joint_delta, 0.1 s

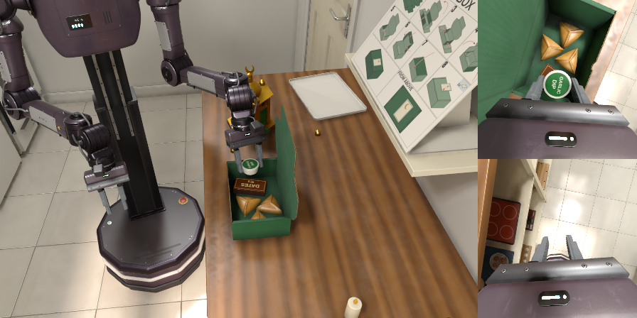R joints 5 10 -34 98 7 -77 28, 501 -74 942, 40 1 -92, 0 -100 0, 35. L joints 5 -1 25 98 -42 -81 15, 517 327 969, 35 -1 -94, -2 -100 0, 53. Torso joints 906. Base. Camera 1338 6 1796, -70 24 -67, 36 93 -4

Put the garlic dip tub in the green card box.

R500500500499500500500500 L495535464447529530509499 B500500500
